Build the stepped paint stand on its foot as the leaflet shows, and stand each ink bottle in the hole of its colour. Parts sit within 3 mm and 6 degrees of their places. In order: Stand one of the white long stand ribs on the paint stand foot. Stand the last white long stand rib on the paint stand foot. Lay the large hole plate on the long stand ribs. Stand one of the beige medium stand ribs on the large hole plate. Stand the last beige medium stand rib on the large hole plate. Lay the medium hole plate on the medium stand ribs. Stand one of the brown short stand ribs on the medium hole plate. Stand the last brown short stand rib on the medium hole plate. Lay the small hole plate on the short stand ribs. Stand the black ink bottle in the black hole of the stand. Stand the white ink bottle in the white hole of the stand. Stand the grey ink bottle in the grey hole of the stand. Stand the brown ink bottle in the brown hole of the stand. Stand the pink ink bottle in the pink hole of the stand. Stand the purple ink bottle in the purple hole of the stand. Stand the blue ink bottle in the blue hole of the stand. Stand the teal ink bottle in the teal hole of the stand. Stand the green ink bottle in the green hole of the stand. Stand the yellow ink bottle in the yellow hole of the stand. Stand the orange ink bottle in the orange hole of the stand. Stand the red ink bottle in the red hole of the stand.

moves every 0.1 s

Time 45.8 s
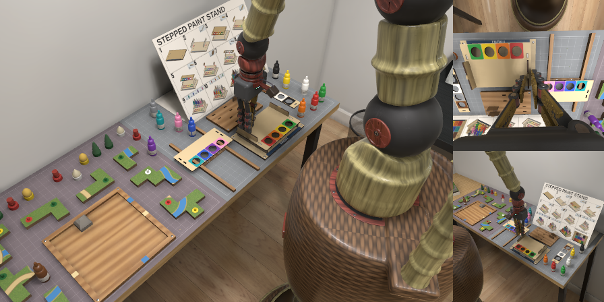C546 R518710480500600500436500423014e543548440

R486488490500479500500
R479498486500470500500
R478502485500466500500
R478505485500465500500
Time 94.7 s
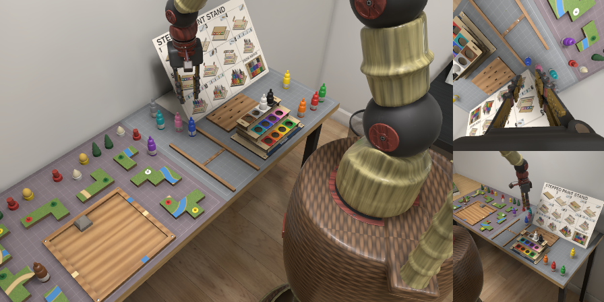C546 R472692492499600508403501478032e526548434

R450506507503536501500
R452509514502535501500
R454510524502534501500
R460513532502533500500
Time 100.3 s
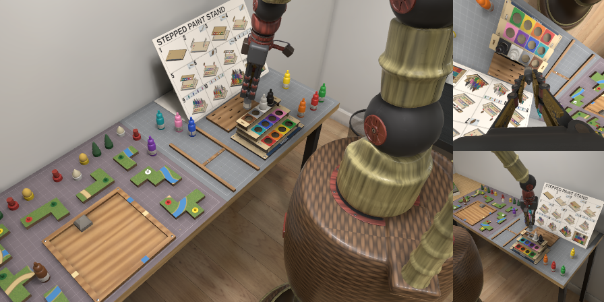C546 R520692495486599501487499401018e555540437

R519505500500483499500
R509504500500490499500
R504502499
R502500499501498500500
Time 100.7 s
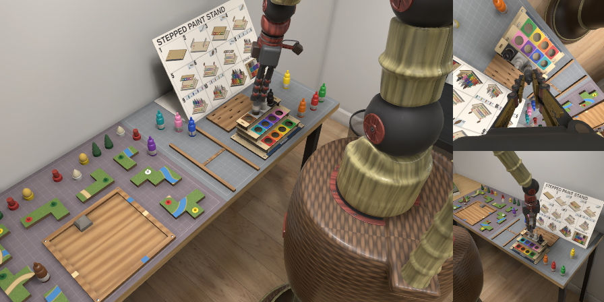C546 R525694496486599498504498400018e557541439

hold
hold
R501498499500500500500
hold
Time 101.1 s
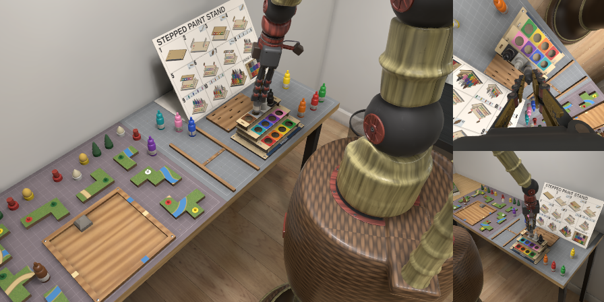C546 R526694496486599498505499400018e557541439

R500500499
R499501499
R499502499499499500500
R500503499
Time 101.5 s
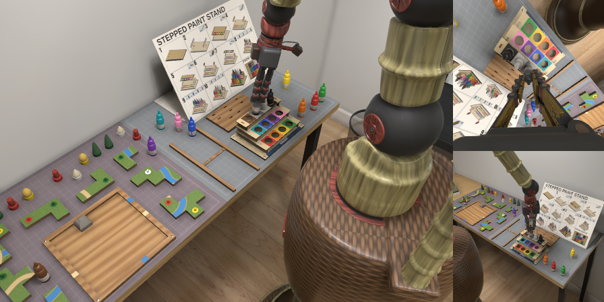C546 R525695496487599498506498400018e557542440

R500506499
R501509498
R501511499
R501511499
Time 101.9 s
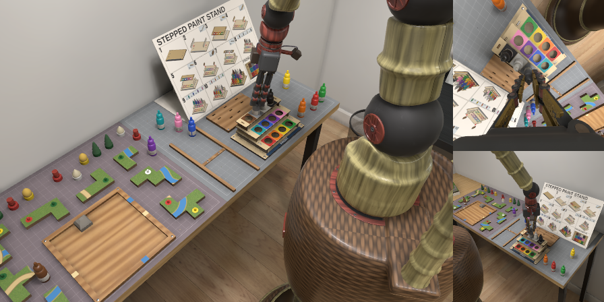C546 R525699496487599497506498400018e556545442

R501509499
R501505499501500499510
R501501499501500499508
R500499498500500500500
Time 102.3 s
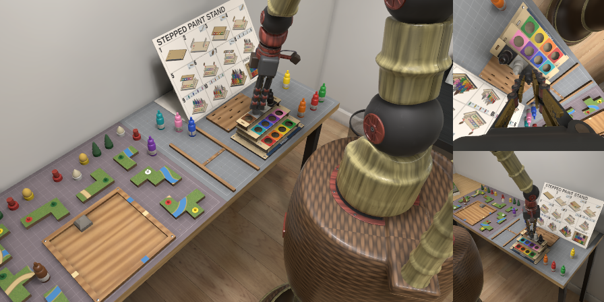C546 R525703496488599498506498400018e555546444

hold
R501499499
hold
hold
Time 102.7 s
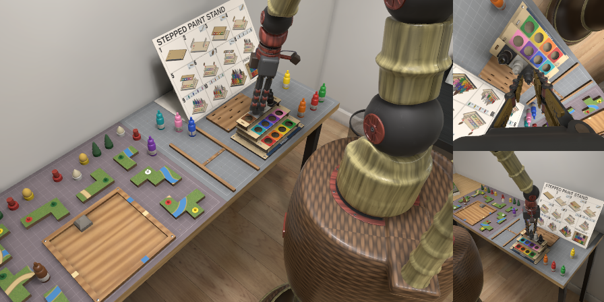C546 R525703496487599497506498400026e555547444

hold
R501487499
R501477498
R499472498
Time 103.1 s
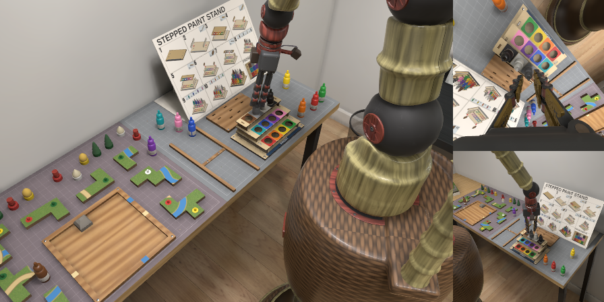C546 R525698496487599497506498400026e556544441

R496477493
R485484484500500499500
R473491472500500498505
R464497463500500498500
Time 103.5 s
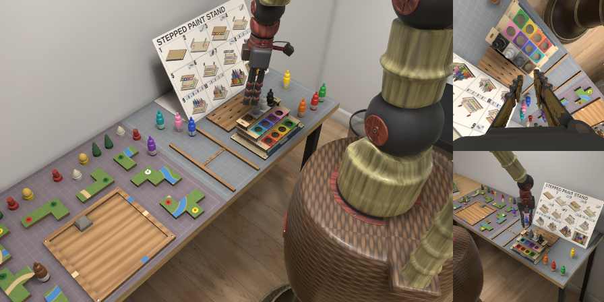C546 R517692488489599498506498400026e554539435

R462499460
R462501459500500499500
R462501459
R461501459
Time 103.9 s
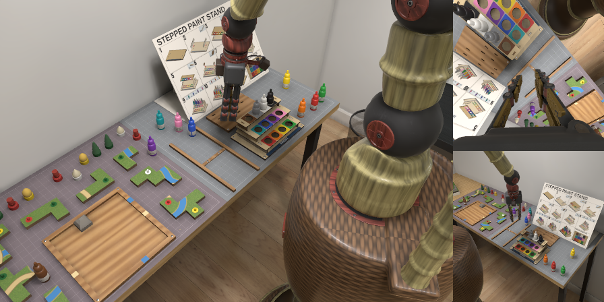C546 R502693473491600499506499400031e545537427

R461502459
R461502459500500500500
R461502459
R461501459499500500500
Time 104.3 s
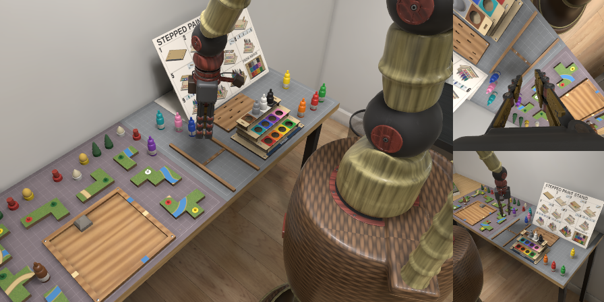C546 R486694456492600499506500400031e536538419

R461502459499500500500
R461502460
R461502460499500500500
R461501459
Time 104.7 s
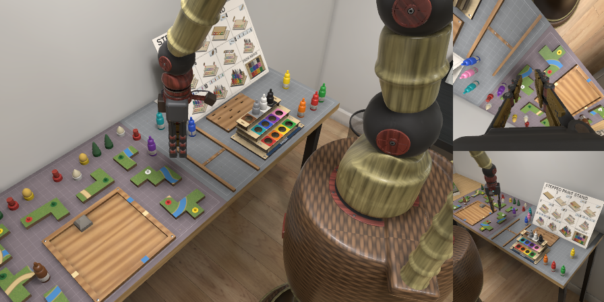C546 R467696438494600499506499400031e526540411

R461502459500500500500
R461502460500500500500
R461502460
R461501460499500500500
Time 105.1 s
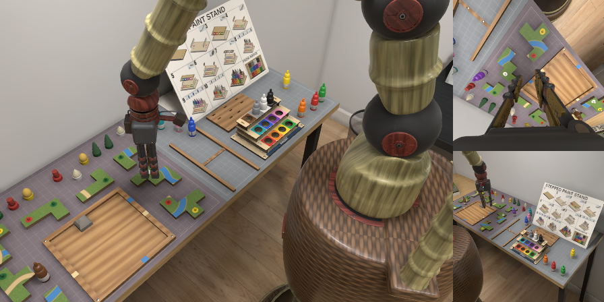C546 R451697421495600500506500400031e516543403

R461501460
R461502461499500500500
R461502461499500500500
R461502461
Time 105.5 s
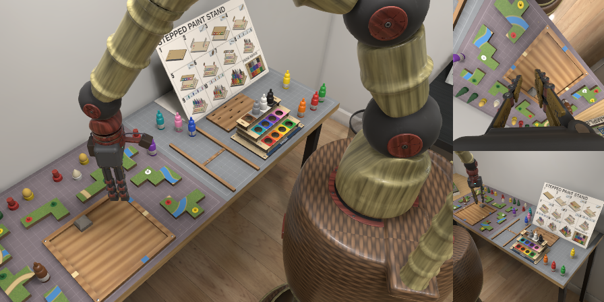C546 R434698404496600500505500400031e506549394

R461501461500500500500
R461502461
R462502461499500500500
R462502461499500499500
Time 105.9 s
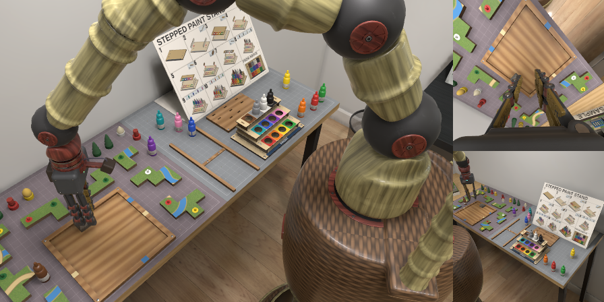C546 R417700387497600500505500400031e497556385

R462501462
R462502462
R463503462499500500500
R465504464
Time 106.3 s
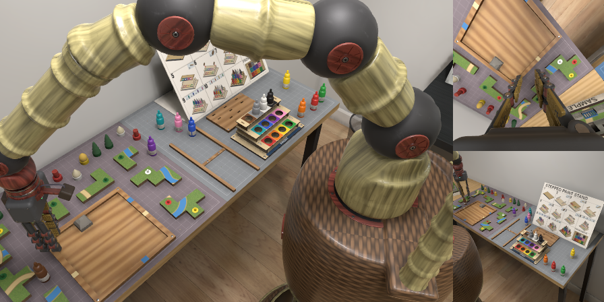C546 R401702371499600500505500400031e487567377

R469506468500500500500
R479507478500500500500
R489507489
R497505498499500500500
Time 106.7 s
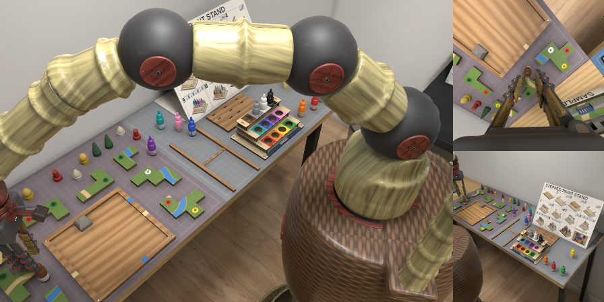C546 R392705362500600501505501400031e481577371

R501502501
hold
hold
hold
hold
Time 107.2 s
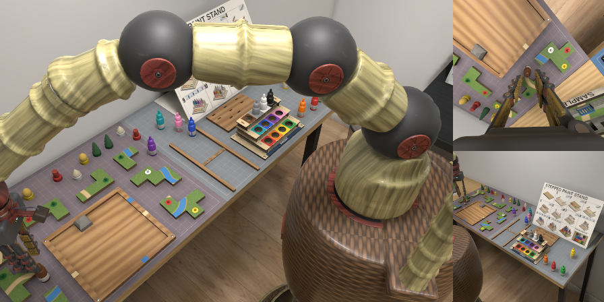C546 R392706362500600500505500400031e480578371

hold
R501498501
R501498502
R501498503
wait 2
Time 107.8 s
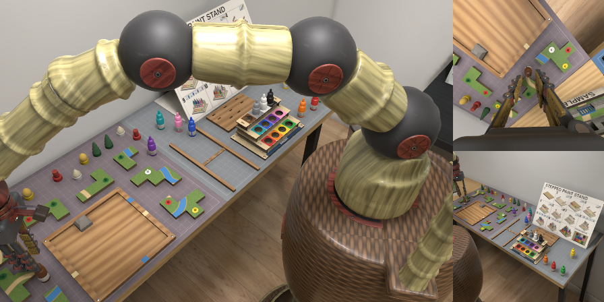C546 R392706363500600500505500400031e480578372

hold
R502507501
R502515501
R502521501
R501518501500499501483
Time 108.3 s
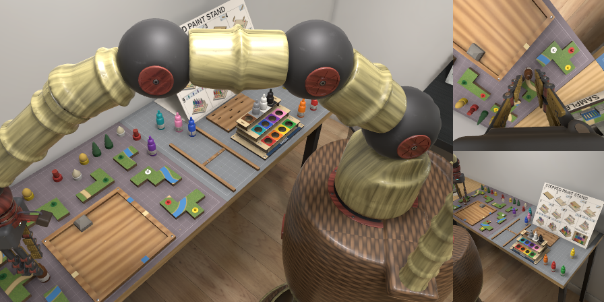C546 R392712363500600500505500400031e479582371

R502511501
R502502501
hold
hold
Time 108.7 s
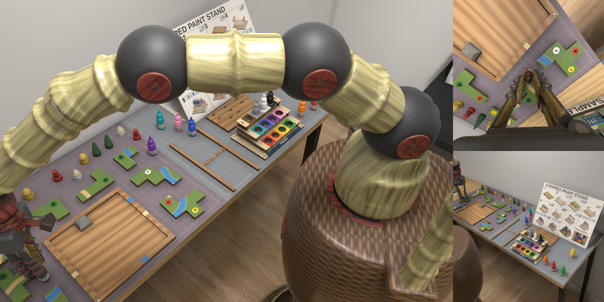C546 R392715363500600500506500400020e478584371

hold
hold
hold
hold
R502487501
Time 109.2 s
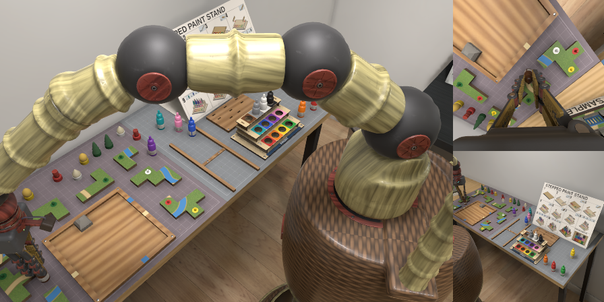C546 R392715363500600500506500400018e478584371

R502474501
R501460501
R505456503
R514460513
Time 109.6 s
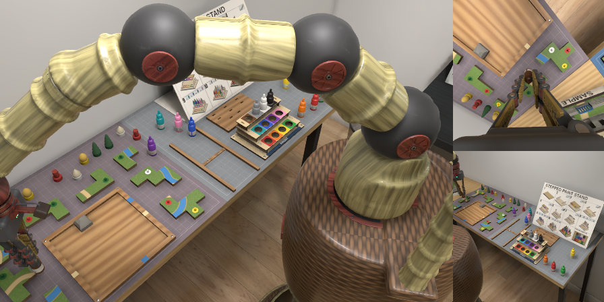C546 R392704363499600500506500400018e482574372

R525469524
R534479534
R538486539
R541493541
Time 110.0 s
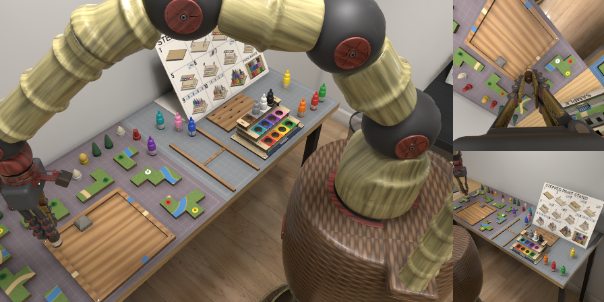C546 R405693376499600499506500400018e491560379

R541496541
R541497541
R541497541501500499500
R542498541
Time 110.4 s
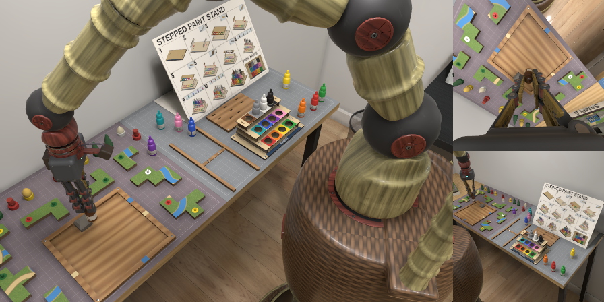C546 R422692393499600500506500400018e501551387

R542498541
R542498541
R541497541
R542498541
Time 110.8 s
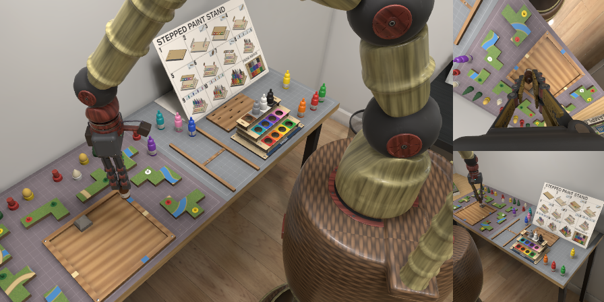C546 R439692410499600500506500400018e510545396

R541498541
R542498541
R541498542
R541498542
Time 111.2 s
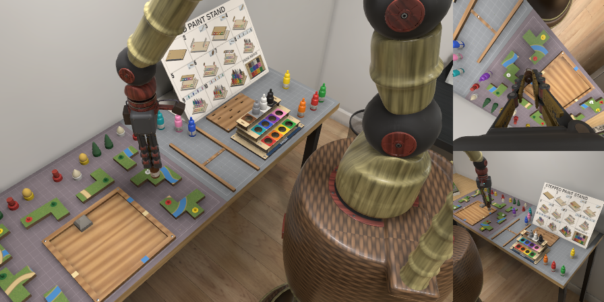C546 R457691427499600499506500400018e519540404

R541498541
R541498541
R541498541
R541498541
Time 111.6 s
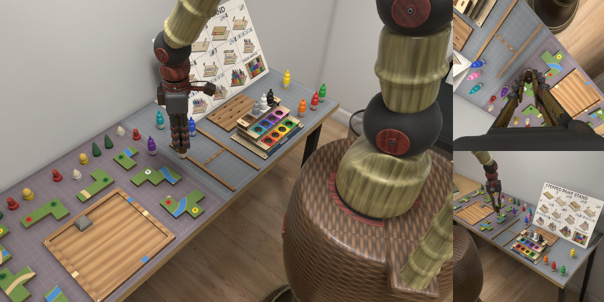C546 R471691442499600499506499400018e528538412

R541498541
R542498540501501499500
R542498540
R541497541
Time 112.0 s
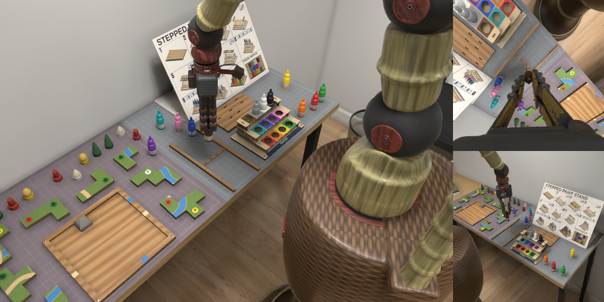C546 R491691461500600499506499400018e537536420

R540498541
R540498541
R540499540
R539501538
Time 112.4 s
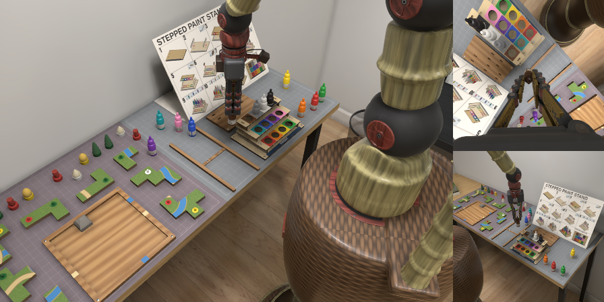C546 R508691478499600499506499400018e545537429

R535503534
R525505524
R513506514
R505505504
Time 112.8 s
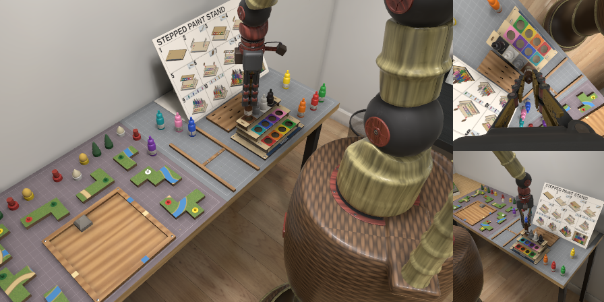C546 R518693489500600499505499400018e549539436

R502503500
hold
hold
R500499500
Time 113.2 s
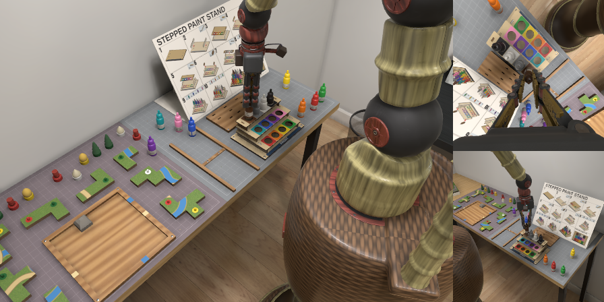C546 R519695489500600500506500400018e548540436

hold
hold
R501500498
R501503497499500501500
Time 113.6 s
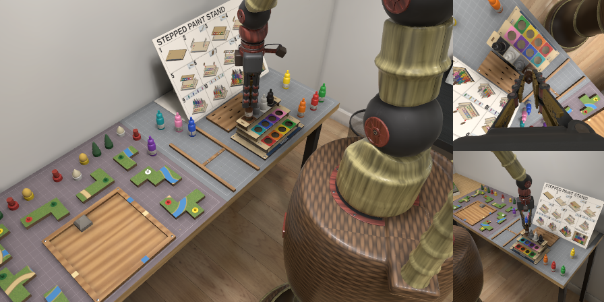C546 R518695490500600500506500400018e548540437

R501507498
R501510499
R501512499
R500511499
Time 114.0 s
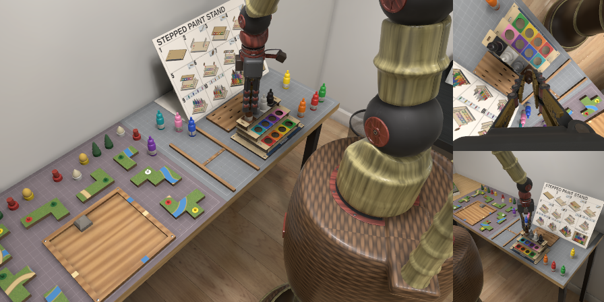C546 R519700489500600499506499400018e547543439

R500507499
R501503498500500500510
R502501498500500500509
hold
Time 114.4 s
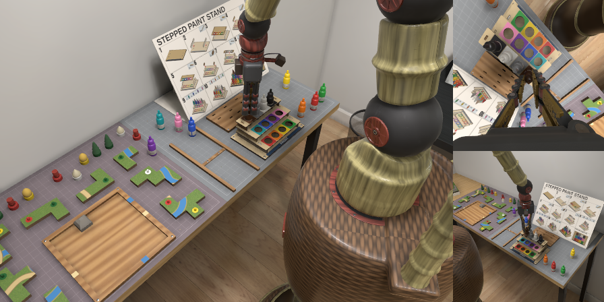C546 R518702489500600499506499400018e546545441

hold
hold
hold
R500498499
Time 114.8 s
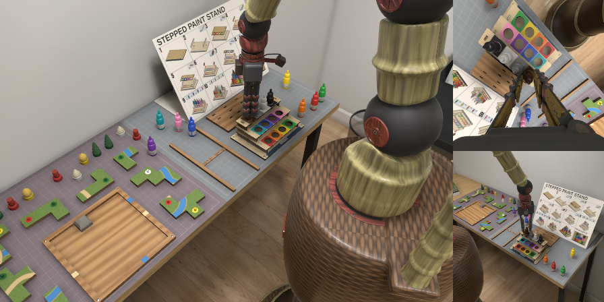C546 R519703489500600499506499400027e546545441

hold
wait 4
R501499497
hold
hold
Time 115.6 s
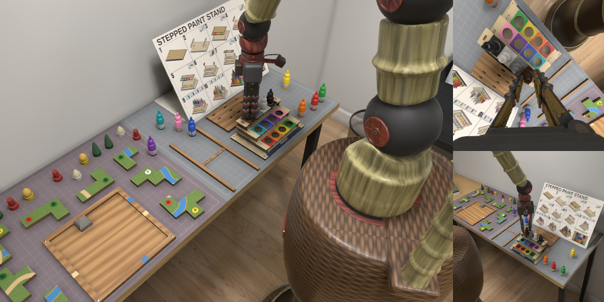C546 R518703489500600499506499400027e546545441

hold
R500487499
R500477499
R497471499
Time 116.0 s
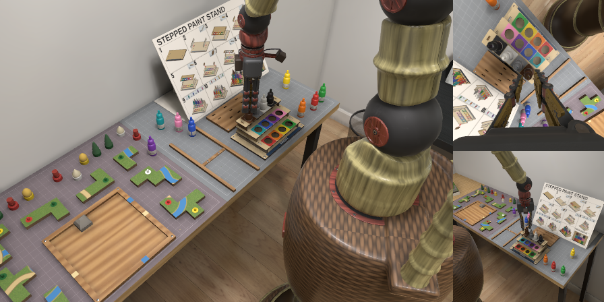C546 R518697489500600499506499400027e547542438

R492474499500499500505
R476483502500497500500
R460493503500496500500
R449502504500496500500
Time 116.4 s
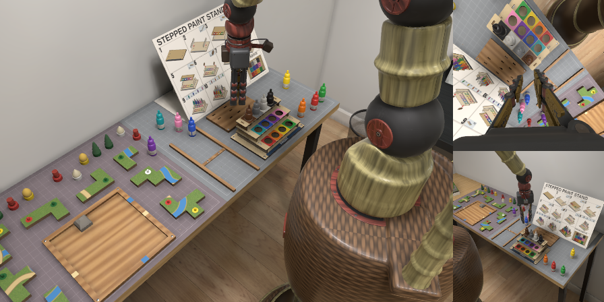C546 R509692489500600499509499400027e544540436

R446506505500495500500
R447509504500495500500
R448509504501496501500
R448510503501496501500
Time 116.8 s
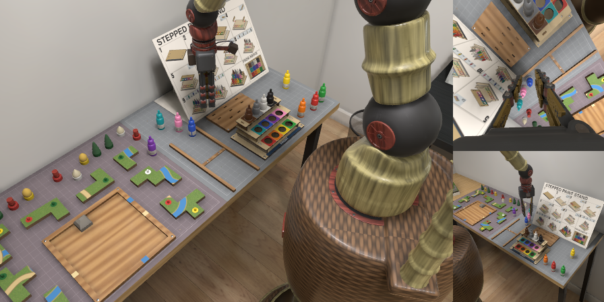C546 R483696492501600499516499401032e531548438

R448512504501495501500
R452514504501495501500
R458516503500496501500
R473513501
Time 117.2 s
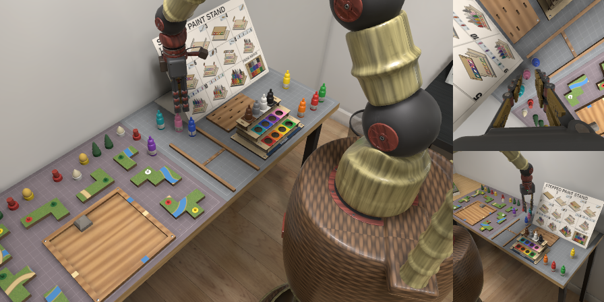C546 R464703494501600499522499403032e518559441

R487511500501499502500
R497506500
R501502499
R501500499
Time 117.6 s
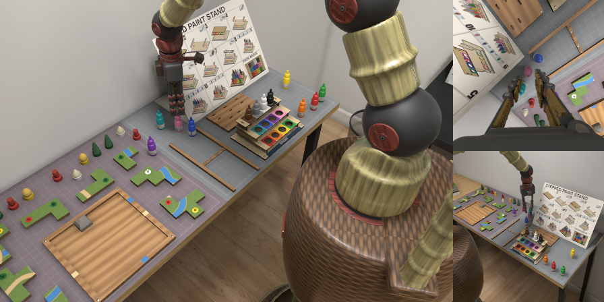C546 R462706494500600500523500403032e516562442

hold
hold
hold
R502507499
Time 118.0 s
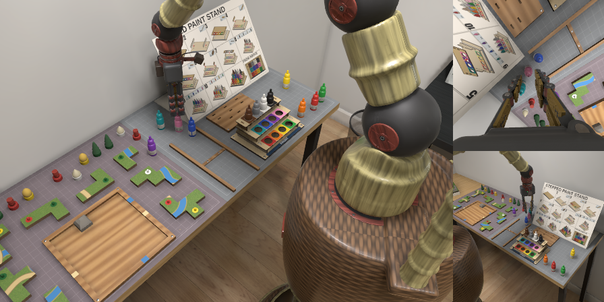C546 R462706494500600500523500403032e516563442

R502515499
R502520499
R501517500500499500483
R501510499
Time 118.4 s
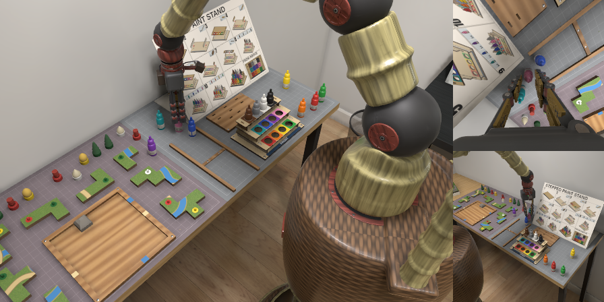C546 R462714494500600500523500403032e514568444

R501503499500500500500
hold
hold
hold
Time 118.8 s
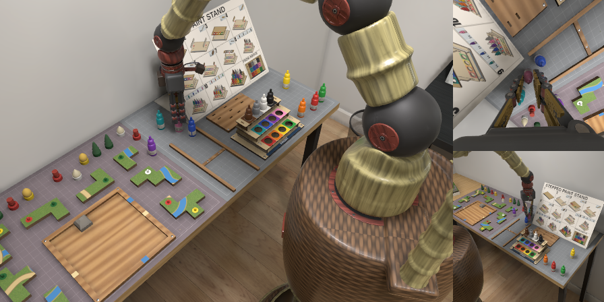C546 R462715494500600500523500403020e514569445

hold
hold
hold
R501488499500500500496
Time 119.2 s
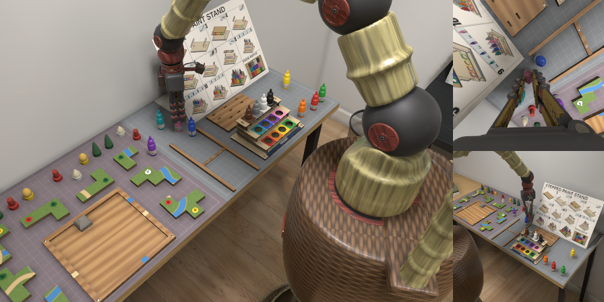C546 R462715494500600500523499403018e514569445

R501475499
R501459499
R505450498
R514448500500501500500
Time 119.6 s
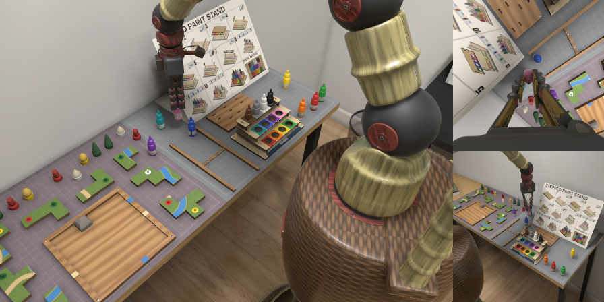C546 R463698494500600500523500403018e518559441

R525452501500502500500
R537462503500503500500
R545470504500503499500
R551480504499503499500
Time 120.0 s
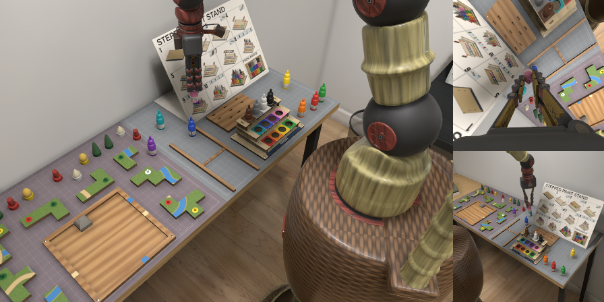C546 R479684496499600500519500402018e530546437

R553485504499503499500
R554490503500503499500
R554491504500503499500
R555492503500503499500
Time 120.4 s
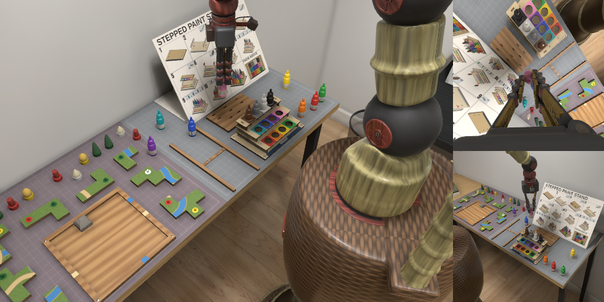C546 R498680498499600500515500401018e542539435

R555492504500503499500
R555493504501503499500
R555495504500503499500
R555500504500503499500
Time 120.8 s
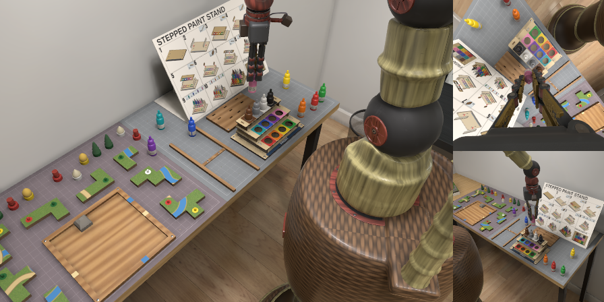C546 R524678500499600500510500401018e554534433

R553507504500503499500
R548520504500503499500
R540531503501503499500
R526539502501502499500
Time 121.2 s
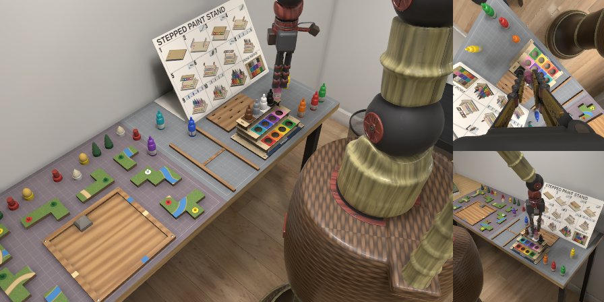C546 R541686502499600500507500400018e561536438

R514540500
R505530499
R502518499
R501508499
